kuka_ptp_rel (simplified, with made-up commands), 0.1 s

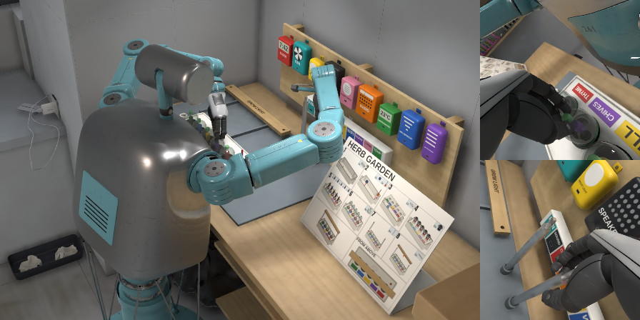R joints 120 29 -90 77 89 -65 21, 662 -109 194, -1 0 -100, 86 50 -1, 28, tips 15 26 125, 23 69 125, 7 69 125. L joints 118 47 -92 120 130 -61 -44, 380 80 148, -6 -6 -100, 35 93 -8, 6, tips 16 -38 125, 24 -64 126, 6 -54 124. Torso joints 171. Base. Camera -689 -1196 1193, 56 61 -57, 74 -67 1

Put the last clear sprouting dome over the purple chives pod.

R: PTP_REL {A1 -1.16, A2 0.05, A3 -0.25, A4 0.19, A5 -0.93, A6 0.96, A7 0.25}
R: GRIP(19.5)
R: SET_thumb({thumb_x 0.0, thumb_y 1.3, thumb_z 0.0})
R: SET_index({index_x 0.0, index_y -1.9, index_z 0.0})
R: SET_middle({middle_x 0.1, middle_y -1.9, middle_z 0.0})
L: PTP_REL {A1 -0.05, A2 -0.05, A3 0.00, A4 -0.19, A5 0.05, A6 -0.08, A7 -0.13}
L: GRIP(21.8)
L: SET_thumb({thumb_x 0.0, thumb_y 8.6, thumb_z -0.1})
L: SET_index({index_x -0.8, index_y -4.8, index_z 0.5})
L: SET_middle({middle_x 0.0, middle_y -7.7, middle_z 0.8})
